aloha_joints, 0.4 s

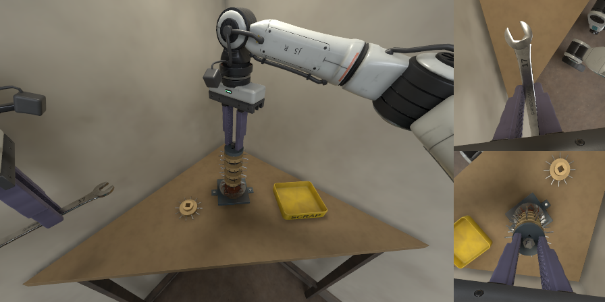R joints 103 17 -86 72 -81 102 -76, 525 -83 227, 0 0 -100, 75 66 0, 27. L joints 138 64 -120 120 114 -93 -2, 359 290 221, 0 -1 -100, -80 -60 0, 17. Torso joints 327. Base. Camera 155 -12 506, 76 -11 -64, -14 -99 0
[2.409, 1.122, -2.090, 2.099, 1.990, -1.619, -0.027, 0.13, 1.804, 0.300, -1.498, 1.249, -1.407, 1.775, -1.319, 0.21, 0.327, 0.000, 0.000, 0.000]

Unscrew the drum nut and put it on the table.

[2.409, 1.122, -2.090, 2.100, 1.990, -1.619, -0.026, 0.00, 1.829, 0.304, -1.542, 1.252, -1.371, 1.747, -0.387, 0.21, 0.327, 0.000, 0.000, 0.000]
